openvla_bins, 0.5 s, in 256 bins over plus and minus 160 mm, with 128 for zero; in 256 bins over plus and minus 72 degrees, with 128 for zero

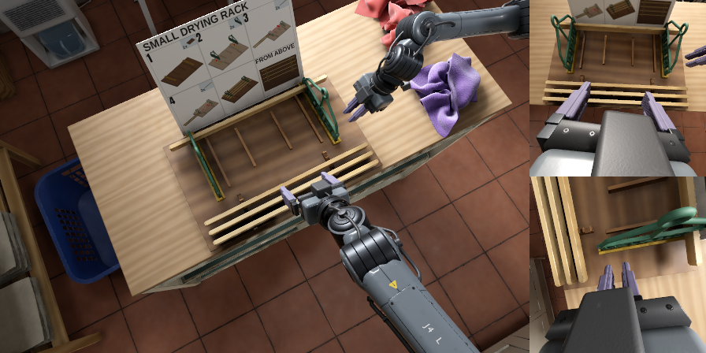R 246 -178 997, -39 43 82, -45 -86 24, 18. L 94 22 815, -30 -36 89, 93 -32 19, 94. Base. Camera 1880, 0 -27 -96

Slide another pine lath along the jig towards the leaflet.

158 184 114 127 129 128 49 128 128 128 128 128 128 255 128 128 128
